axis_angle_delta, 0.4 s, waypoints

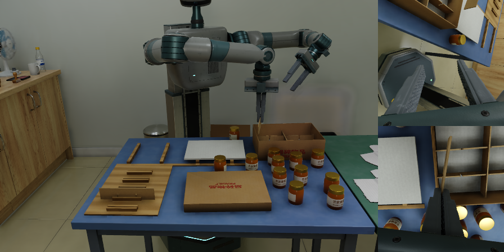R 563 23 156, -1 -1 -100, 66 76 -1, 2. L 385 324 224, -1 -72 -70, 0 -70 72, 58. Base. Camera 1588 -747 603, -86 38 -35, 42 91 -5

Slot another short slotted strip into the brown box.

right position: 5.0 17.8 -2.2; rotation: 0.02 -0.01 1.00 23.9; gripper: 0.0
left position: 0.0 0.0 0.0
base: 0.0 0.0 0.0
